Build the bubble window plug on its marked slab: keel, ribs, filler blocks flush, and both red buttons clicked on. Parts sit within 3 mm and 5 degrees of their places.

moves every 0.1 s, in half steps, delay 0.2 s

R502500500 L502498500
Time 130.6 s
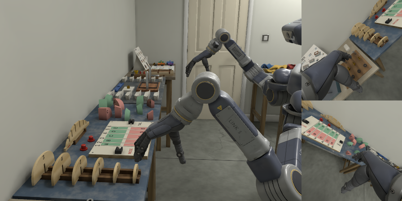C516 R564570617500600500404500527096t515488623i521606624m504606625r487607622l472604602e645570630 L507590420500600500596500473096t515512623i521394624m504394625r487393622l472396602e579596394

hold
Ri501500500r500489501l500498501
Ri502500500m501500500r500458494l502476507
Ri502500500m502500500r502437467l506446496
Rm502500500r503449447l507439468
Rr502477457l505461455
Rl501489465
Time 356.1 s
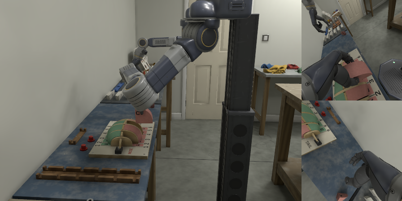C516 R476589672525597507407526475047t515516624i524577625m506577625r490540566l479540559e564529676 L489603569514599499492500400048t515488624i524425625m506425626r490457556l478458551e492557468

L500500498
hold
hold
hold
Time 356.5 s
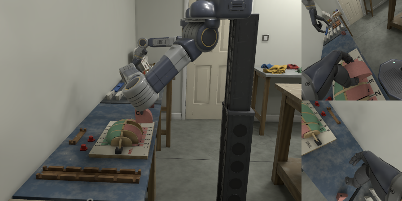C516 R476589672525597507407526475047t515516624i524577625m506577625r490540566l479540559e564529676 L489604569514599499492500400048t515488624i524425625m506425626r490457556l478458551e492557468

L504504497500500502500
L503510495501500504500t501487499m500508497
L503518495501500504500
L504524497501500504500
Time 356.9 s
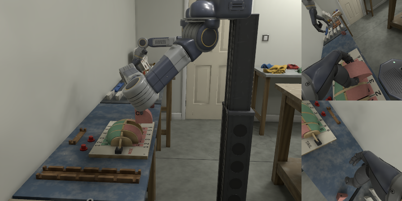C516 R476589672525597507407526475047t515516624i524577625m506577625r490540566l479540559e564529676 L489604569513599499492500400048t515488624i524425625m506425626r490457556l478458551e493557468

L502532498
L502536498
L502540498
L502542498
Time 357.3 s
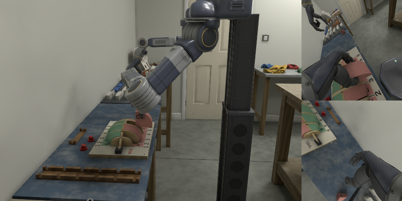C516 R476589672525597507407526475047t515516624i524577625m506577625r490540566l479540559e564529676 L489611569511599499492500400048t515489624i524425625m506425625r490457556l478458551e495560468

L502542498e509512503
L502540498e507510503
L502530498e507508503
L502518498e504506501
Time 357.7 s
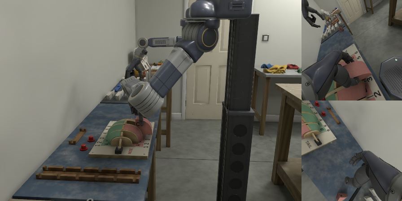C516 R476589672525597507407526475047t515516624i524577625m506577625r490540566l479540559e564530676 L489620569511599499492500400048t515489624i524425625m506425625r490457556l478458551e498563469

L502508498e502502500
hold
hold
hold
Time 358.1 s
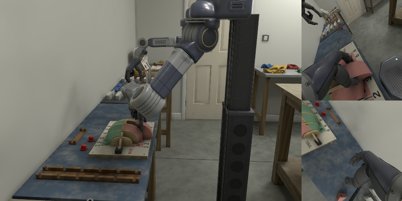C516 R476589672525597507407526475047t515516624i524577625m506577625r490540566l479540559e564529676 L489624569511599499492500400048t515489624i524425625m506425625r490457556l478458551e498564469

Lt501493500i499502500m500504499
L504498497t500499500i500500501m500501500
Lt500501500i500498500m500499500
Lt500503500i500497500m500497500
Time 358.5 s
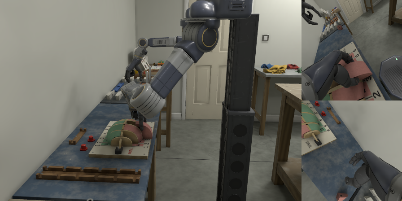C516 R476589672525597507407526475047t515516624i524577625m506577625r490540566l479540559e564530676 L489624569511599499492500400049t515489624i524425625m506425625r490457556l478458551e498564469

L502500498t500504500i500496500m500496500
L502498498t500507500i500490500m500490500r500501502l500501501
L508494497501500506500t500504500i500491500m500490500r500503503l501502505
L515488496502500512500t500501500r500502506l500501503
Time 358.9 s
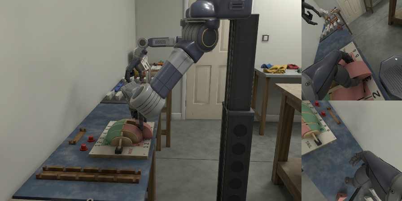C516 R476589672525597507407526475047t515516624i524577625m506577625r490540566l479540559e564530676 L489624569511599499492500400056t515492624i524421626m506421625r490457556l478458551e498564469

L527482494501500520500r500501504l501502505
L537476492503500530500r500500503l501501504
L540474494503502534500r500500502
L538482496503502532500r500500502l500500502
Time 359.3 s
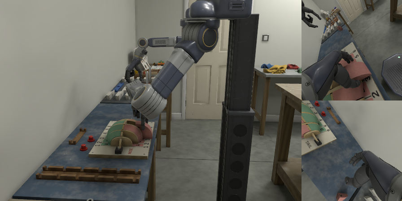C516 R476589672525597507407526475047t515516624i524577625m506577625r490540566l479540559e564530676 L494620568496600500492500400067t515495624i524413626m506412625r490460562l479461557e502565465

L537508506503500532500r500500502l500500502
L537532518503500532500r500500502
L539550526501500534500r500500502
L539560530501500534500
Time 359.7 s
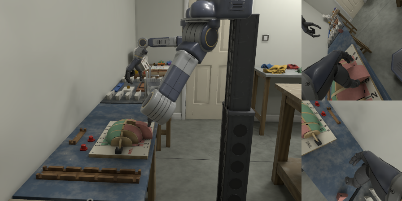C516 R476589672525597507407526475047t515516624i524577625m506577625r490540566l479540559e564530676 L501621570473596503491500400067t515495624i524413626m506412625r490460565l479461560e511571465

L537552529503500530500
L525538520504500524500
L508522511502500516500
L490508504
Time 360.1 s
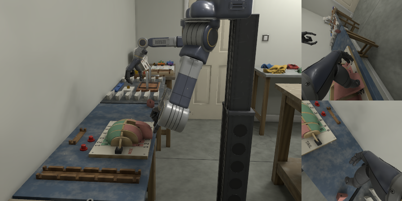C516 R476589672525597507407526475047t515516624i524577625m506577625r490540566l479540559e564530676 L508631576454589504492500400067t515495624i524413626m506412625r490460566l479461560e523579471

L474502500
L465500499
L462498502
L460498502t500499500
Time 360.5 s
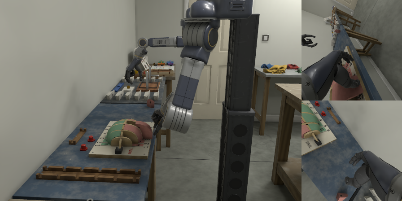C516 R476589672525597507407526475047t515516624i524577625m506577625r490540566l479540559e564530677 L503633577450587504492500400067t515495624i524413626m506412625r490460566l479461560e523580472

L462500500
L465498499
L476498500
L486500500t499500500
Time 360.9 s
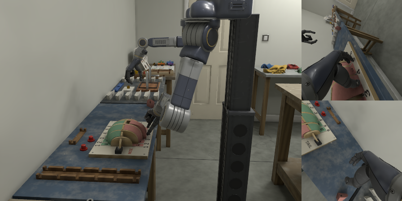C516 R476589672525597507407526475047t515516624i524577625m506577625r490540566l479540559e564530676 L495633578450587504492500400067t516494624i524413626m506412625r490460566l479461560e520579473

L494500499
hold
hold
R504502501500510500500t500502500i500499500m500499500 L505496495t498500500
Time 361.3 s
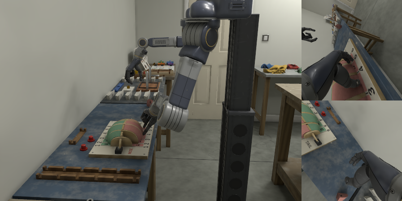C516 R476589672525597507407526475047t515516624i524577625m506577625r490540566l479540559e564530676 L492633578450587504492500400066t516494624i524413626m506412625r490460566l479461560e519579473

R507508509502524502500t500506500i500497500m500497500r500500499l500500499 L510490488500498500500
R513514518502542502500t500501500i500499500m500499500r500499500l500499500 L511472470497492496500t499500500
R520520523503558504500t500505500i500497500m500497500r500500499l500500499 L504450447497486494500t501500500
R523522529505568503500t500499500i500499500m500499500r500500501l500500501e527506494 L488430423495480493500e496472446
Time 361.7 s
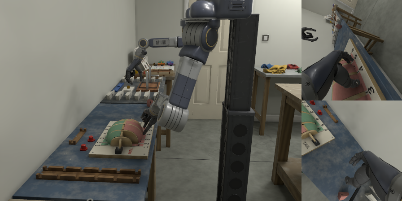C516 R477591675525597503404526492041t515519624i524576625m506576625r490540565l479539559e567531676 L494630575451587502494500400066t514494624i524413626m506412625r490460566l479461560e519578471

R523524529506570501500e517504495 L477420406494474489500
R521526529506572501500m500501500e509512494 L472430399494472487500
R521526531506574501500e505520493 L467446396494472489500
R521526531506574499500e497522494 L467460396496470488500
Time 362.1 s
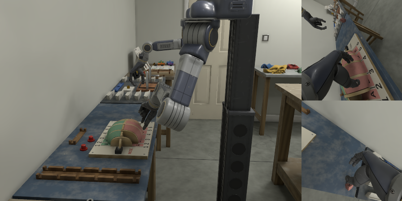C516 R481596680523597495410524536040t515519624i524574625m506574625r490540566l479539560e571533674 L490617559457590493509497400066t515494624i524413626m506412625r490460566l479461560e519570457

R523526531506572499500e489522496 L469470396496470486500
R523526531506572499500e483524497 L469476396496470486500
R523526531506574499500e477526496 L469476396498470486500
R521526531504574497500e471526496 L467476396498472488500
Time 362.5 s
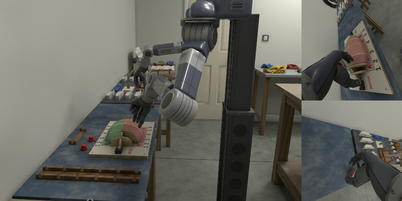C516 R486602687518597487442521579041t515518624i524574625m506575625r490540566l479539560e570538673 L484609536468593482530492405066t515494624i524413626m506412625r490460566l479461560e524559443

R521526529503572495500e465524497 L467476396498472488500
R523526529503572495500e463524496 L467476396500470486500
R523526531503572495500e461524494 L467476396500470486500
R523526531503572495500e459522494 L469476396502472488500
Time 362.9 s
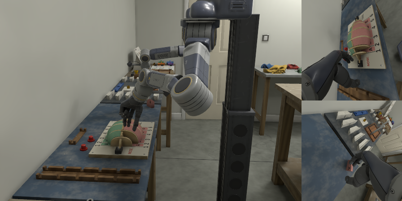C516 R490608694512598481493520598041t515518624i524574625m506575625r490540566l479539560e563543672 L477604513482595476549487414066t515494624i524413626m506412625r490460566l479461560e533544432

R523526531503572493500e455518495 L469476396502472488500
R523526531501572494500e453514495 L469476396502472488500
R523526529501572494500e452512493 L469478396504470487500
R523526529501570494500e452508493 L469478396504470489500
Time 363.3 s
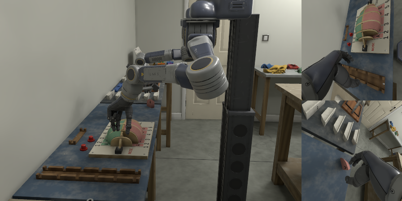C516 R494614701505598479547517587041t515518624i524574625m506575625r490540566l479539560e554548671 L470598490498597475565483426066t515494624i524413626m506412625r490460566l479461560e540532426

R520524527499564496500 L469476396504472489500
R515516520500546498500 L471476395506472489500
R510508511500528498500 L471476395506472489500
R507502505500514498500 L472478401506472489500
